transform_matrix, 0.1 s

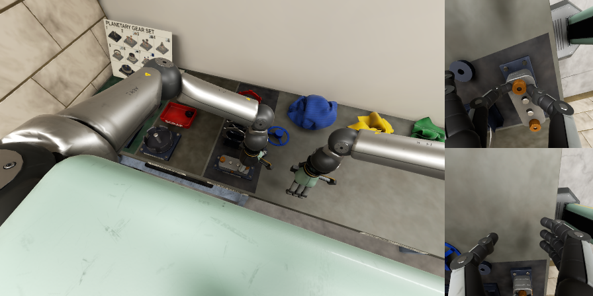R 414 -200 934, 0 0 -100, -100 0 0, 73, tips 0 -46 145, 23 45 147, 0 45 147, -23 45 147. L 420 11 932, 0 -1 -100, -92 39 0, 22, tips 0 21 144, 23 -102 129, 0 -18 146, -23 -102 130. Base. Head 19 62. Camera 117 20 1637, 44 15 -88, 33 -95 0
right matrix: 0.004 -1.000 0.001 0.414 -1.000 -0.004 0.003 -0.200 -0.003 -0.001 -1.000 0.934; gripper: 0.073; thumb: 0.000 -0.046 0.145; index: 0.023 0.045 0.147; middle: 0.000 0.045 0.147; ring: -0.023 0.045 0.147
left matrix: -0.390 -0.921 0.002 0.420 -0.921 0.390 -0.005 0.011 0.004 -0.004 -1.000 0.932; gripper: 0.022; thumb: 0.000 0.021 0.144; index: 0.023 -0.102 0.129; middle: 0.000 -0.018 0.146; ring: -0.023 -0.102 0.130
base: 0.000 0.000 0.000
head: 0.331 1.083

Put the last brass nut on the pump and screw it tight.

right matrix: 0.004 -1.000 0.001 0.414 -1.000 -0.004 0.002 -0.200 -0.002 -0.001 -1.000 0.934; gripper: 0.074; thumb: 0.000 -0.047 0.145
left matrix: -0.453 -0.891 0.001 0.419 -0.891 0.453 -0.005 0.011 0.004 -0.003 -1.000 0.932; gripper: 0.004; thumb: 0.000 -0.008 0.129; index: 0.023 -0.096 0.135; middle: 0.000 0.022 0.121; ring: -0.023 -0.096 0.135
